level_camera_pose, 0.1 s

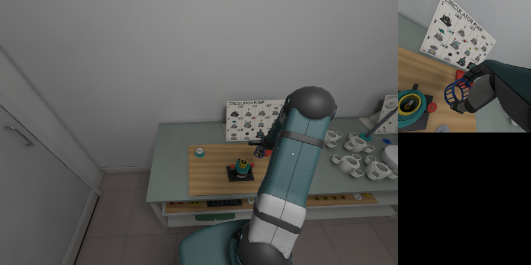R 349 760 572, -1 100 0, 40 0 92, 50, tips 15 12 124, 24 77 125, 6 77 125. Camera 1739, 0 73 68, 100 0 0
R587690393499600500540500592050t500500500i500500500m500500500

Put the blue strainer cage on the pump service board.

R598698396500600500545500589036t501510499i499495499m500494499
